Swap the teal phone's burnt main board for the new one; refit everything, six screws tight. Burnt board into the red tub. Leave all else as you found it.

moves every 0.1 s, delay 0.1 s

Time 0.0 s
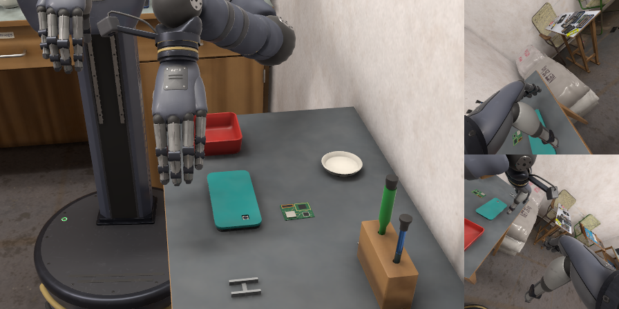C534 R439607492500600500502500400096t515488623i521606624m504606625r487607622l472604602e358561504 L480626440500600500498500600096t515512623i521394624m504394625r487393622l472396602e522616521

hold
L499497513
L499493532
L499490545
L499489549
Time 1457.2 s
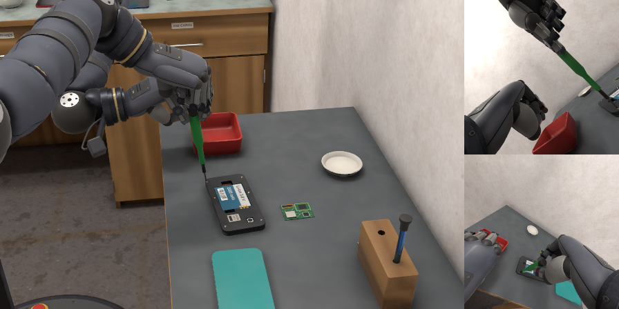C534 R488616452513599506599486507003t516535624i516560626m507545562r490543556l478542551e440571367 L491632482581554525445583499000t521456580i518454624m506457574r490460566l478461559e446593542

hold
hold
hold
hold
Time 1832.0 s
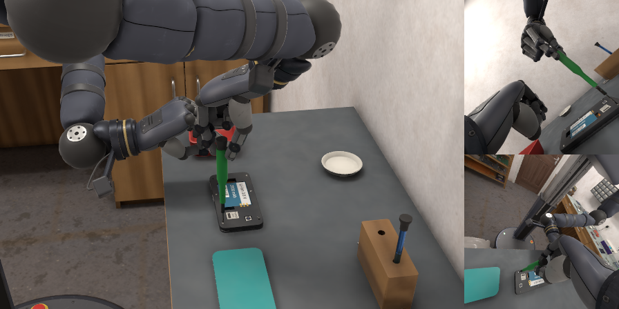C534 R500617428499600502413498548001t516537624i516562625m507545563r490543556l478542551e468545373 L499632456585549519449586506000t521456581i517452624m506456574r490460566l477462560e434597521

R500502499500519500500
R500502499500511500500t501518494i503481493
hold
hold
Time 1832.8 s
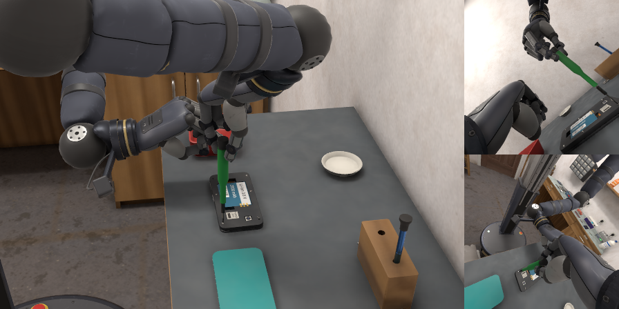C534 R500617427499600502433498574001t515537624i515561625m507545563r490543556l478542551e461545365 L499632456585549519449586506000t521456581i517452624m506456574r490460566l477462560e434597521

R499503498500527500500
R498502498500530500500e480497480
R499502499500532500500
R499503499500532500500
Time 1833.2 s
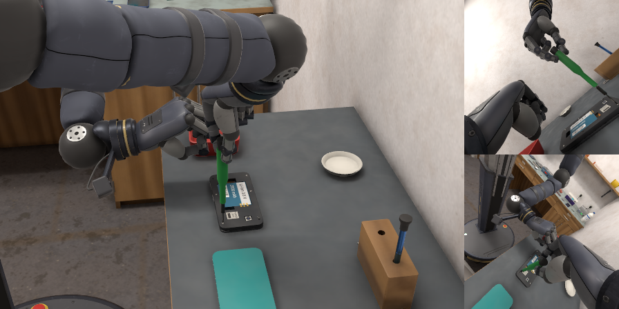C534 R500617427500600502463498593001t515537624i515561625m507545563r490543556l478542551e455544359 L499632456585549519449586506000t521456581i517452624m506456574r490460566l477462560e434597521

R499503499500530500500
R499502499500525500500
R499502499501518500500
R499502500501510500500t503518493
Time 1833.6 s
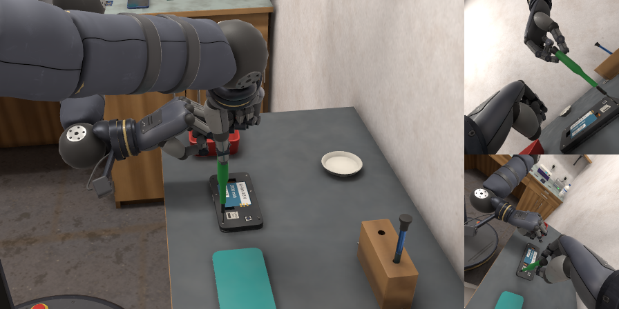C534 R499616427501600502502498600001t515537624i515561625m507545563r490543556l478542551e447543353 L499632456585549519449586506000t521456581i517452624m506456574r490460566l477462560e434597521

hold
hold
hold
R499502499500507500500
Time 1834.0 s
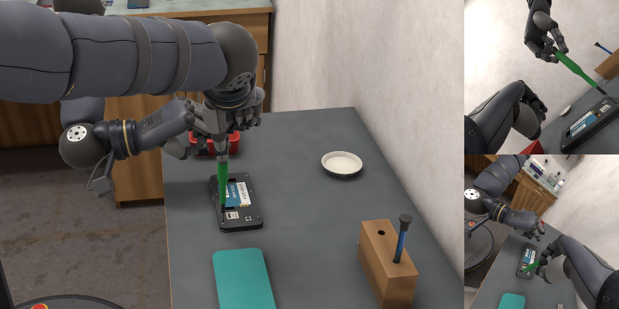C534 R500617427501600502508498600001t515537624i515562625m507545563r490543556l478542551e445543352 L499632456585549519449586506000t521456581i517452624m506456574r490460566l477462560e434597521

R499502498499514500500e494494494
R498503498499522501500
R498503499500528501500
R498503499500530500500
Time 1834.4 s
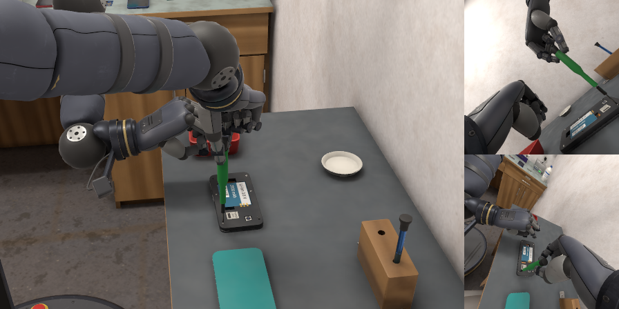C534 R499617426501600501537498593001t515537624i515561625m507545563r490543556l478542551e442540349 L499632456585549519449586506000t521456581i517452624m506456574r490460566l477462560e434597521

R498503500500531500500
R498503500500531500500
R498503501500530500500
R499502500500526500500
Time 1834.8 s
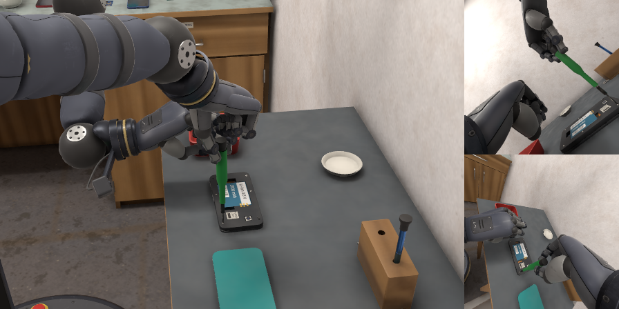C534 R498617427502600501573498569001t515537624i515561625m507545563r490543556l478542551e437544347 L499632456585549519449586506000t521456581i517452624m506456574r490460566l477462560e434597521

R500502499500519500500
R500502499500510500500
hold
R500502500499501500500
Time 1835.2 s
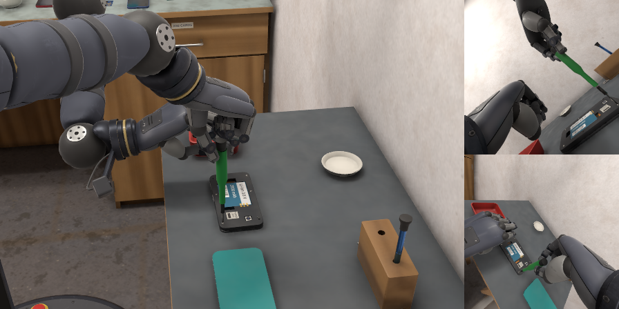C534 R498617427502600501584498555001t515537624i515561625m507545563r490543556l478542551e435547348 L499632456585549519449586506000t521456581i517452624m506456574r490460566l477462560e434597521

hold
hold
R499503500500506500500
R499502500500514500500
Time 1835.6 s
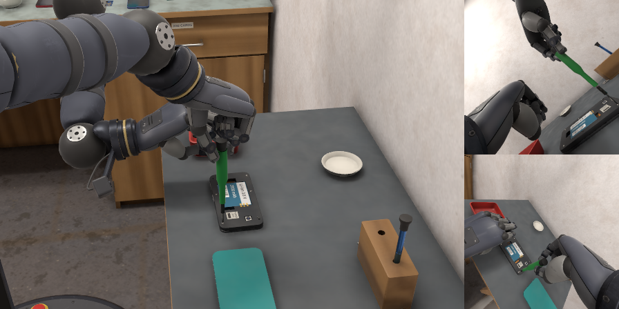C534 R499617427502600500584498554001t515537624i515561625m507545563r490543556l478542551e435547348 L499632456585549519449586506000t521456581i517452624m506456574r490460566l477462560e434597521

R499502500500522501500
R499503501500528501500
R500503501500531500500
R499502501499532500500e507523517
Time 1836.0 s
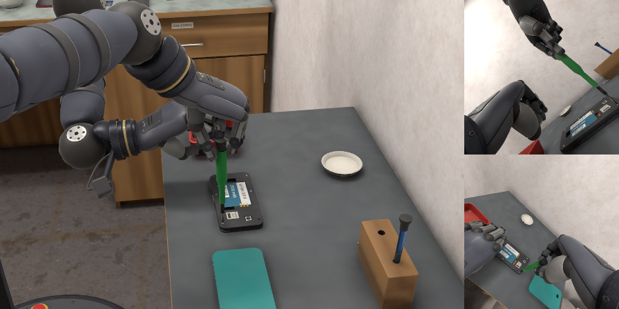C534 R498617427502600500599498517001t515537624i515562625m507545563r490543556l478542551e435556352 L499632456585549519449586506000t521456581i517452624m506456574r490460566l477462560e434597521

R499502500499532500500
R500503501500530500500
R500502501500525500500
R499502500499519501500
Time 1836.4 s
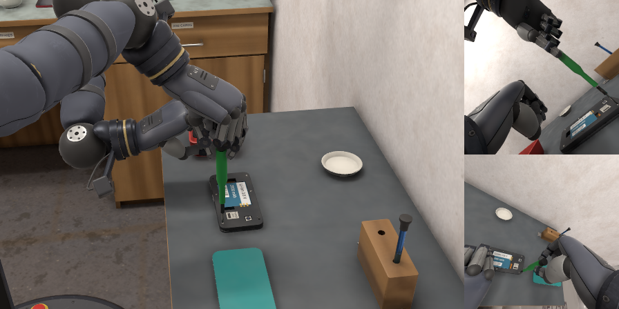C534 R498617428502600500598498479001t515537624i515562625m507545563r490543556l478542551e437563358 L499632456585549519449586506000t521456581i517452624m506456574r490460566l477462560e434597521

R500502499499510501500
hold
R499502499500501500500
hold
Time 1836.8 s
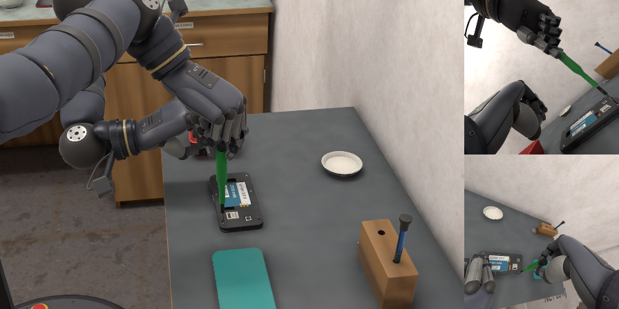C534 R498617428502600499594498467001t515537624i515561625m507545563r490543556l478542551e439567362 L499632456585549519449586506000t521456581i517452624m506456574r490460566l477462560e434597521

hold
R500501500
R500500500
R500498499
R500496499499498500500
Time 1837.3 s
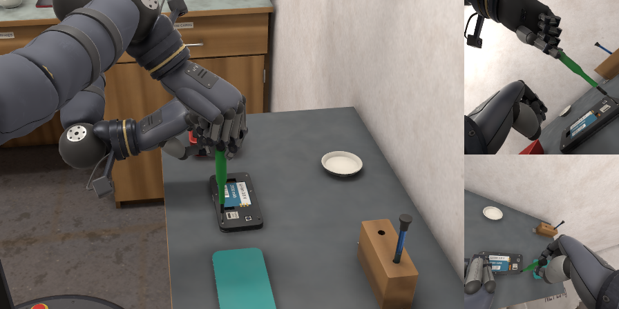C534 R498616428502600499594498467001t515537624i515562625m507545563r490543556l478542551e439567362 L499632456585549519449586506000t521456581i517452624m506456574r490460566l477462560e434597521

R500496500499489500500e500489490
R500498500499476499500e495480481
R500499499500462499500
R500500498500451500500
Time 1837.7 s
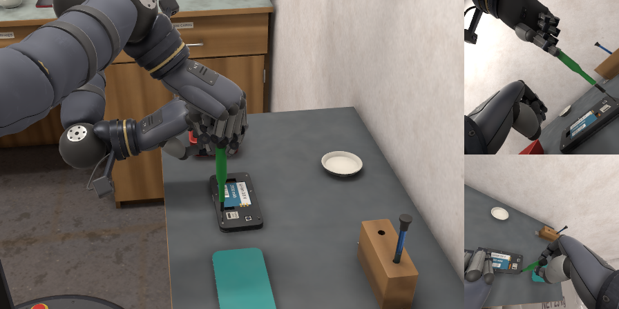C534 R498615427502600498599497483001t515537624i515562625m507545563r490543556l478542551e438563359 L499632456585549519449586506000t521456581i517452624m506456574r490460566l477462560e434597521

R500500498500450501500
R500499499501454500500
R501499500501459500500e506468489
R502499500501465500500e514467494
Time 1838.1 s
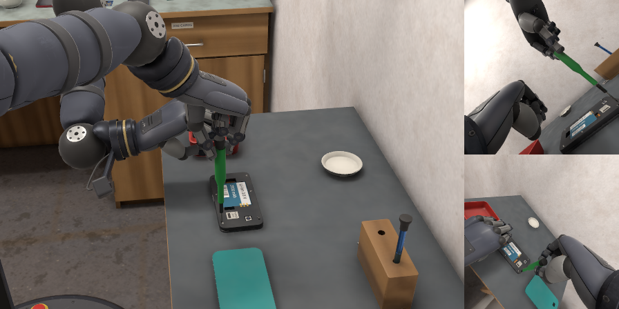C534 R498616427503600499582498557001t515537624i515561625m507545563r490543556l478542551e435545347 L499632456585549519449586506000t521456581i517452624m506456574r490460566l477462560e434597521

R502499500501469500500e521466499
R501500499501471500500
R502499498500471500500e519480505
R501499499500471500500
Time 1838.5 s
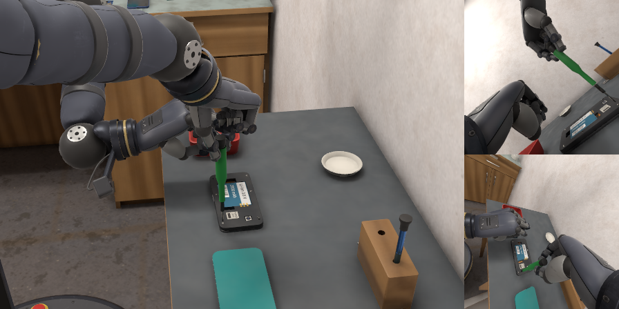C534 R499616426502600501548498588001t515537624i515561625m507545563r490543556l478542551e444534348 L499632456585549519449586506000t521456581i517452624m506456574r490460566l477462560e434597521

R501499501500471500500
R500500502501471501500
R500500501501463501500
R501500501500452500500e528510523
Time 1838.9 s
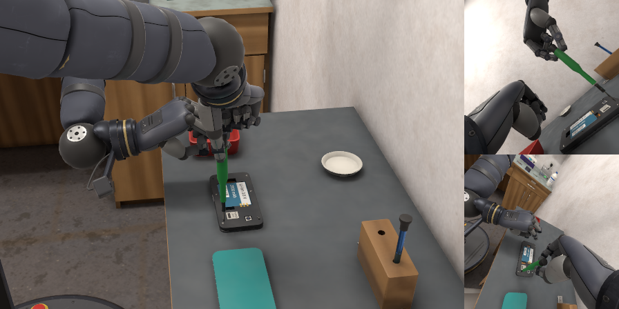C534 R499615426502600502513498599001t515537624i515561625m507545563r490543556l478542551e447535350 L499632456585549519449586506000t521456581i517452624m506456574r490460566l477462560e434597521

R502500502500446500500
R503499502500444500500
R501500502500444500500e538501540
R501499502500444500500
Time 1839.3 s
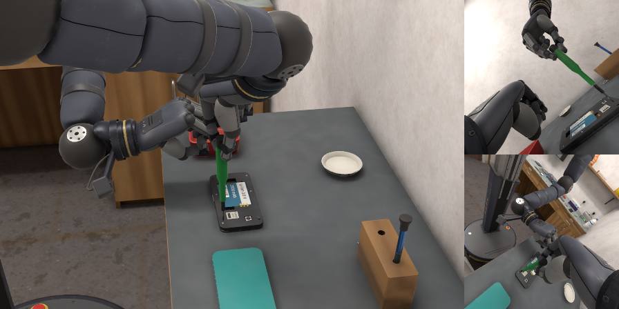C534 R500615427500600503442497581001t515537624i515561625m507545563r490543556l478542551e461539362 L499632456585549519449586506000t521456581i517452624m506456574r490460566l477462560e434597521

R500499502499444500500
R500500501499444499500e526497539
R500500501499452499500
R500500501499463500500
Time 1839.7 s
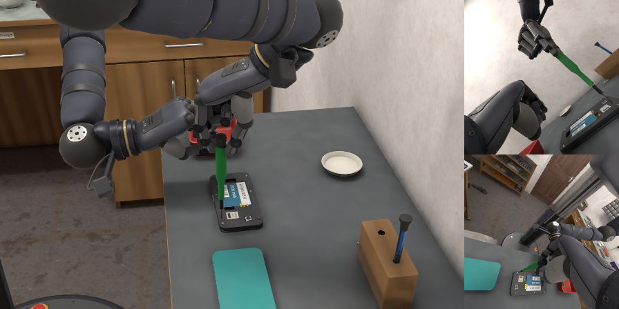C534 R500615428497600503400497504001t515537624i515561625m507545563r490543556l478542551e475538381 L499632456585549519449586506000t521456581i517452624m506456574r490460566l477462560e434597521

R500501500499478500500
R500501499499491499500
R500501499
hold
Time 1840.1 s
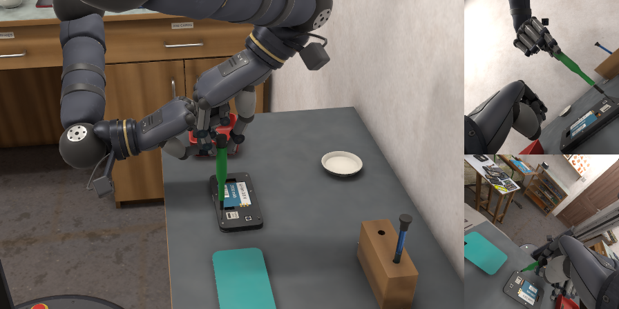C534 R500615428497600501403497477001t515537624i515561625m507545563r490543556l478542551e477538384 L499632456585549519449586506000t521456581i517452624m506456574r490460566l477462560e434597521

R500501500
hold
hold
hold
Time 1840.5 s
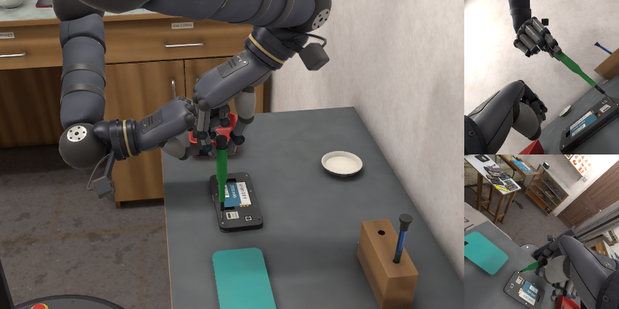C534 R500616428497600501403498477001t515537624i515561625m507545563r490543556l478542551e477538384 L499632456585549519449586506000t521456581i517452624m506456574r490460566l477462560e434597521

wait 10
R500500500
R500501500
R500502500
R500502500
R500502500
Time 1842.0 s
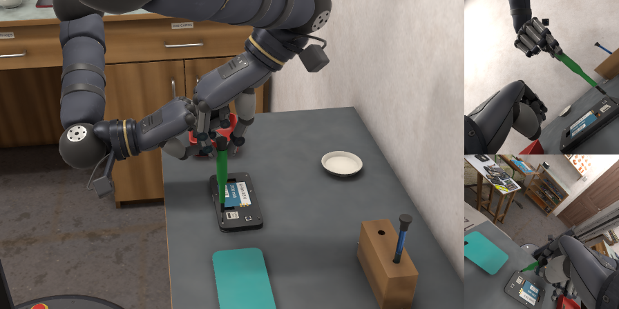C534 R500616428497600501403498477001t515537624i515561625m507545563r490543556l478542551e477538384 L499632456585549519449586506000t521456581i517452624m506456574r490460566l477462560e434597521

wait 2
R500502500
hold
R500502500
R500503500500501500500
R500503500500507500500e500499499
R500502500500514500500
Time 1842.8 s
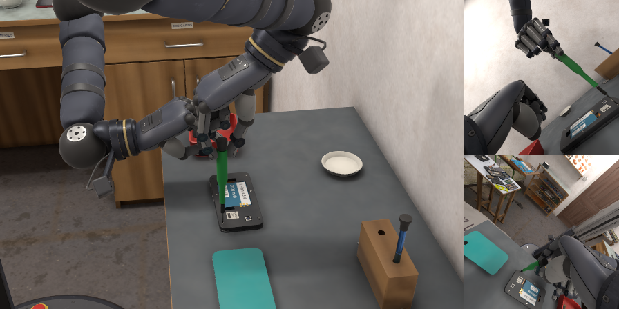C534 R500617428497600501403498477001t515537624i515561625m507545563r490543556l478542551e477538385 L499632456585549519449586506000t521456581i517452624m506456574r490460566l477462560e434597521

R501502499500523500500
R500503498500531500500
R500503497500534500500
R500502497500534500500e486503477
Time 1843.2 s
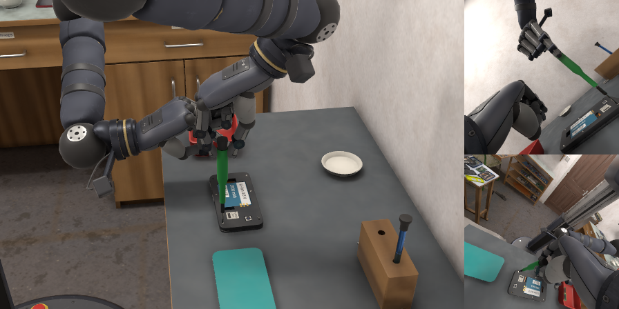C534 R500617428498600501400498508001t515537624i515562625m507545563r490543556l478542551e474539380 L499632456585549519449586506000t521456581i517452624m506456574r490460566l477462560e434597521

R500502498500534500500
R500502499501535500500
R499503499501535500500e480500474
R499503498500533500500
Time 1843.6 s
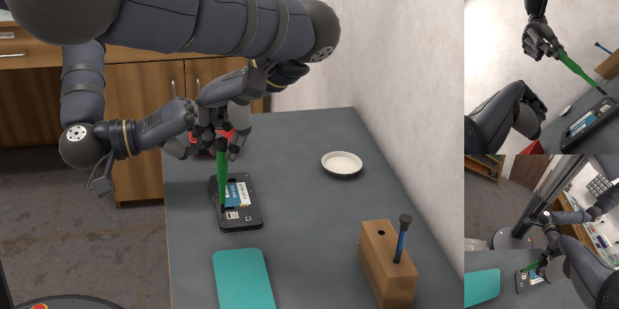C534 R500617427499600503420497560001t515537624i515562625m507545563r490543556l478542551e466540368 L499632456585549519449586506000t521456581i517452624m506456574r490460566l477462560e434597522

R499502498500527500500
R499502499500520500500
R499502499500511500500
R500502500
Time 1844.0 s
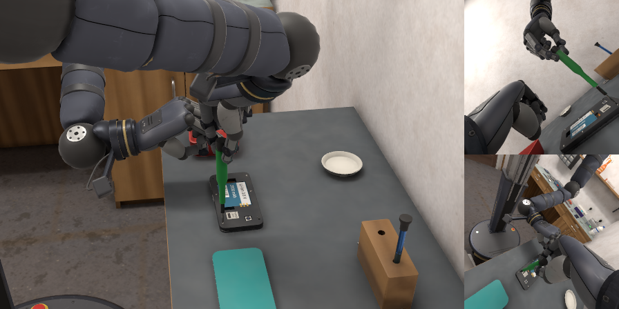C534 R500617427500600503444498583001t515537624i515562625m507545563r490543556l478542551e460540362 L499632456585549519449586506000t521456581i517452624m506456574r490460566l477462560e434597521

R500502500500501500500
hold
R500502499500501500500
R500503499500507500500
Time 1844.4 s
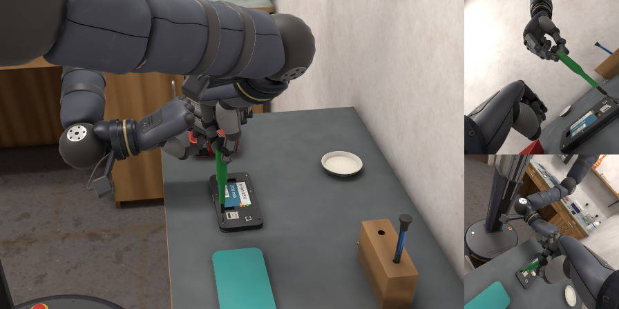C534 R499617427500600503447498585001t515537624i515562625m507545563r490543556l478542551e460540361 L499632456585549519449586506000t521456581i517452624m506456574r490460566l477462560e434597521

R500503500500515500500
R499502499500523500500
R499502499500530500500e481494482
R499503498500534500500
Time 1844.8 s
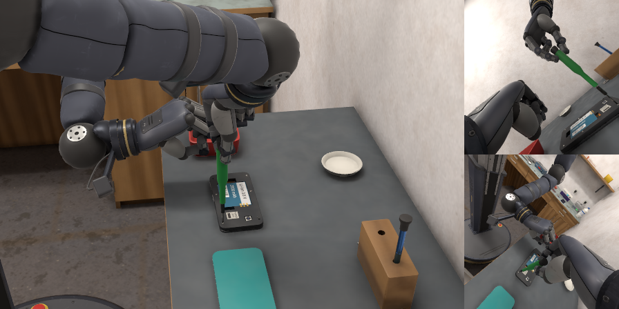C534 R499617427501600503476498597001t515537624i515562625m507545563r490543556l478542551e454539356 L499632456585549519449586506000t521456581i517452624m506456574r490460566l477462560e434597521

R498503499500534500500
R498503499500534500500
R498503499500534500500
R499503499500532500500
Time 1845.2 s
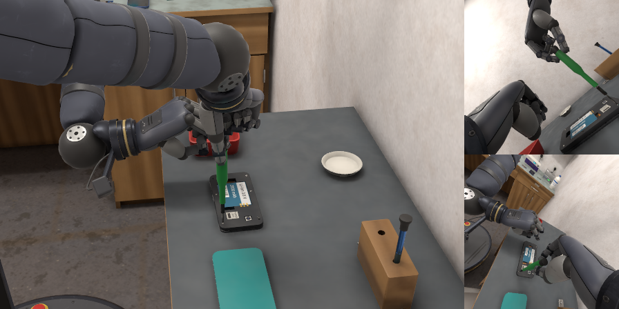C534 R499617426502600502526498597001t515537624i515561625m507545563r490543556l478542551e446535350 L499632456585549519449586506000t521456581i517452624m506456574r490460566l477462560e434597521

R498503500500529500500
R498503501500525500500e488507495
R499503501500521500500
R499503499500515500500
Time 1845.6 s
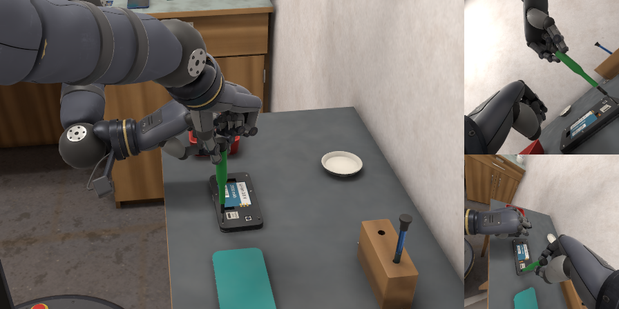C534 R499617427503600501556498583001t515537624i515562625m507545563r490543556l478542551e443535348 L499632456585549519449586506000t521456581i517452624m506456574r490460566l477462560e434597521

R500502499
R500502499500502500500
hold
hold
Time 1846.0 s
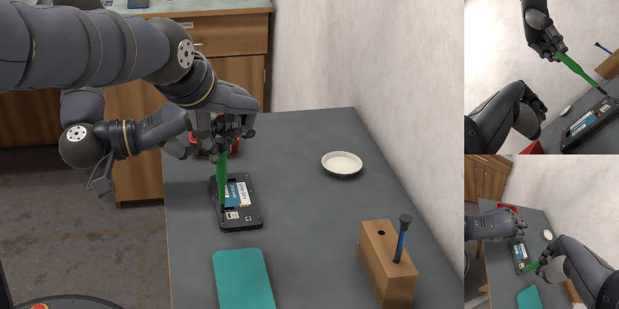C534 R499617427503600501564497577001t515537624i515562625m507545563r490543556l478542551e440538347 L499632456585549519449586506000t521456581i517452624m506456574r490460566l477462560e434597521

R499503500500507501500
R499503500500515501500
R499503500499524500500
R499503500499531500500
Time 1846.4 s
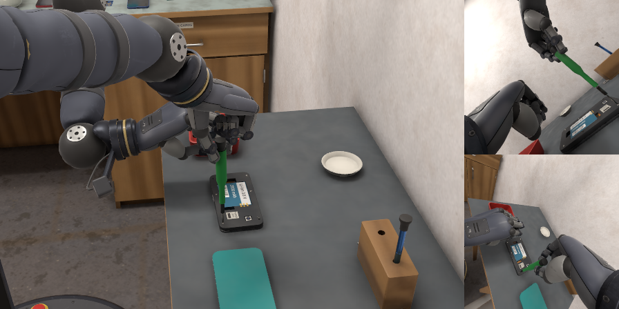C534 R498617427503600501574498567001t515537624i515561625m507545563r490543556l478542551e439540347 L499632456585549519449586506000t521456581i517452624m506456574r490460566l477462560e434597521

R500503500500534500500
R500502500500535500500
R500502501500535500500e506524514
R500503501500534500500
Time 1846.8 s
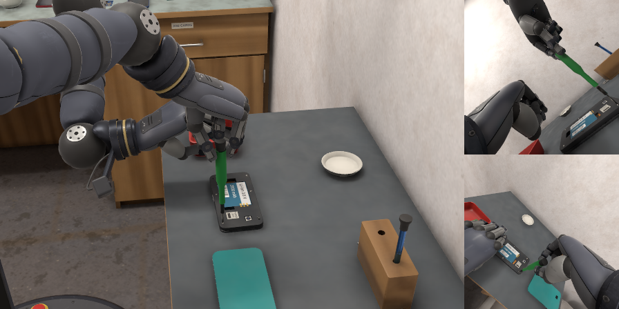C534 R498617427503600500597498524001t515537624i515561625m507545563r490543556l478542551e436550350 L499632456585549519449586506000t521456581i517452624m506456574r490460566l477462560e434597521

R500503501499534500500
R499502501499533500500
R499502501499528500500
R500502501500520500500e509514517
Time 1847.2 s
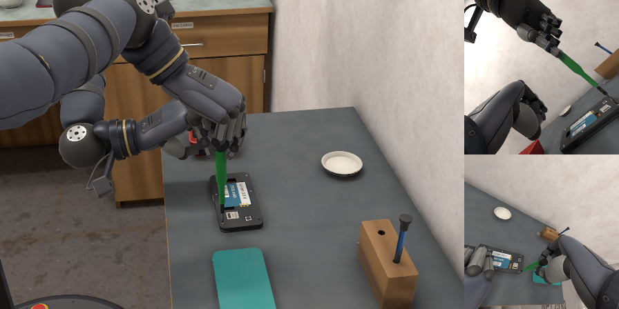C534 R498617427502600498597497477001t515537624i515562625m507545563r490543556l478542551e441560358 L499632456585549519449586506000t521456581i517452624m506456574r490460566l477462560e434597521

R500502500500511500500
hold
hold
hold
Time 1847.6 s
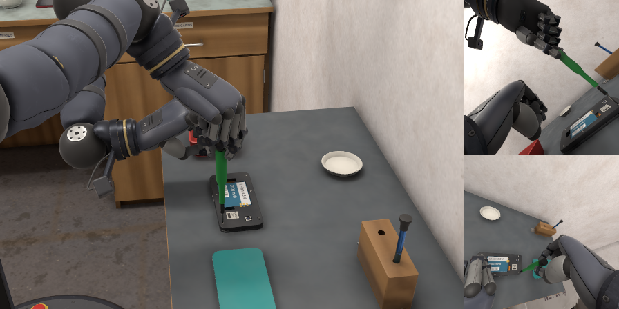C534 R498617428503600498593497464001t515537624i515562625m507545563r490543556l478542551e443564362 L499632456585549519449586506000t521456581i517452624m506456574r490460566l477462560e434597521

R500500500
R500498500
R500496500500499501500
R500496499500489500500
R501498499500476500500
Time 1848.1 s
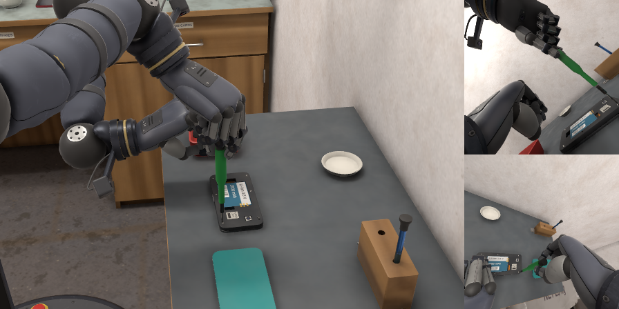C534 R498616428502600498594498466001t515537624i515562625m507545563r490543556l478542551e442562361 L499632456585549519449586506000t521456581i517452624m506456574r490460566l477462560e434597521

R501500498501461500500
R501499498501451501500e485461469
R500500498500449501500
R500500499501452500500
